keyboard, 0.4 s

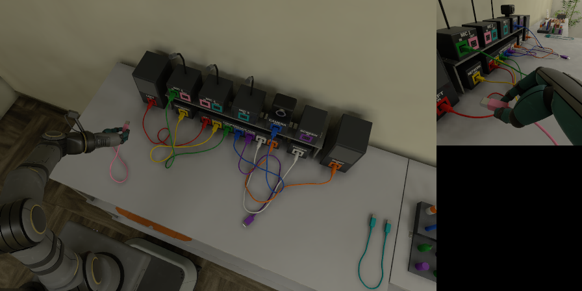R -313 884 466, 20 70 68, 96 0 -29, 3, tips 15 27 104, 15 48 106, 5 38 52. Base. Camera 1000, -1 91 42, 100 1 0

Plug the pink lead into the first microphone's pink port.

> d10 r3 s2 x3
